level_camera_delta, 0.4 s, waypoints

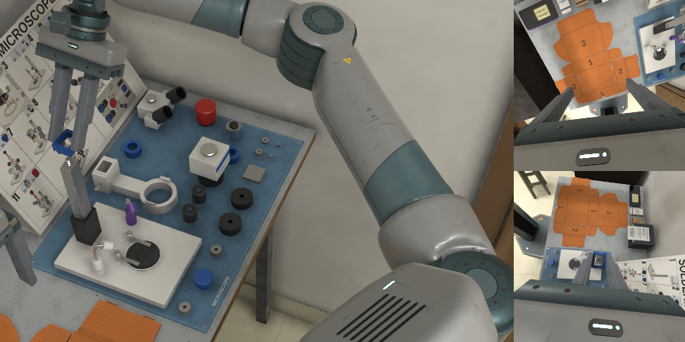R -296 892 816, -24 85 -48, -89 0 45, 31. L -343 877 494, 0 100 0, 55 0 84, 128. Base. Camera 1969, 0 77 64, 100 0 0

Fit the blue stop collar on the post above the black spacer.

R495612492501492500469 L500500500 B500500500
